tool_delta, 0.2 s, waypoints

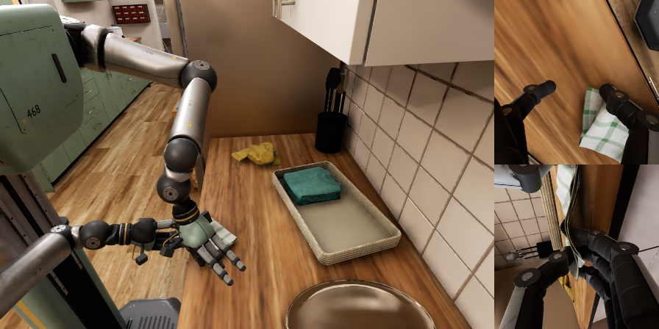R -209 591 543, 92 29 26, -28 96 -6, 0, tips 0 -9 146, 23 5 147, 0 10 149, -23 0 146. L -121 584 425, 26 95 -20, -74 33 58, 51, tips 0 36 145, 23 -101 130, 0 -32 147, -23 -100 132. Base. Camera 1524, -2 55 84, 100 4 0

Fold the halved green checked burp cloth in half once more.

R500500500500500500501t500512494i500495498m500489496r500498499 L501497502500501500498t500497500i500499499m500500500r500497497 B500500500
